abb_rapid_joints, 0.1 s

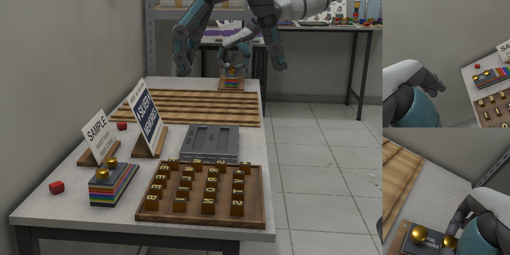R joints 90 88 -81 113 53 -46 52, 634 -530 65, 1 2 -100, 98 -19 1, 8, tips 23 37 133, 26 76 135, 9 54 83. L joints 60 95 -24 127 72 -70 50, 580 468 292, 0 0 -100, -98 -20 0, 119, tips 22 14 152, 30 -130 154, 6 -130 154. Torso joints 445. Base. Camera 545 1114 415, 14 -93 -34, -99 -15 0
T_ROB_R: MoveAbsJ [89.7,88.2,-80.6,113.4,52.9,-46.3,52.5], vmax, fine, tool0;
T_ROB_R: g_MoveTo 7.9;
T_ROB_R: Set_thumb [23.2,36.5,132.7];
T_ROB_R: Set_index [26.5,75.9,135.3];
T_ROB_R: Set_middle [9.0,53.7,83.2];
T_ROB_L: MoveAbsJ [60.4,95.0,-24.1,126.9,71.9,-70.1,50.0], vmax, fine, tool0;
T_ROB_L: g_MoveTo 119.0;
T_ROB_L: Set_thumb [21.6,13.5,151.9];
T_ROB_L: Set_index [29.9,-129.7,153.6];
T_ROB_L: Set_middle [5.8,-130.2,154.5];
Set_torso [445.2];
Set_base [0.0,0.0,0.0];

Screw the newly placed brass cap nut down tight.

T_ROB_R: MoveAbsJ [91.4,85.5,-81.2,116.4,43.6,-61.5,75.9], vmax, fine, tool0;
T_ROB_R: g_MoveTo 0.0;
T_ROB_R: Set_thumb [24.9,43.6,130.1];
T_ROB_R: Set_index [28.6,67.7,131.1];
T_ROB_R: Set_middle [8.9,53.6,80.5];
T_ROB_L: MoveAbsJ [60.6,95.1,-23.9,126.9,72.1,-70.2,49.9], vmax, fine, tool0;
Set_torso [443.1];
Set_base [0.1,-0.1,0.0];
